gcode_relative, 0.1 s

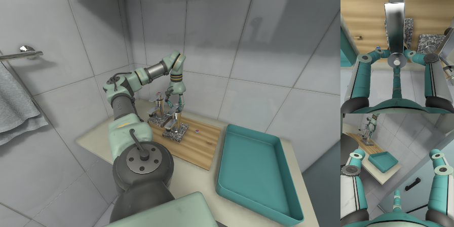R 299 -288 405, 34 94 -7, 94 -33 7, 142, tips 0 -82 147, 71 41 147, -71 41 147. L 260 644 205, 4 -4 -100, -96 29 -5, 34, tips 0 24 145, 21 -13 144, -23 -15 144. Base. Head 72 35. Camera 40 89 578, 25 78 -58, 95 -31 1

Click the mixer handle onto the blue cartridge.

T2 G91 G1 X-0.1 Y-0.2 Z-1.0 A0.0 B0.0 C0.0 S19.8
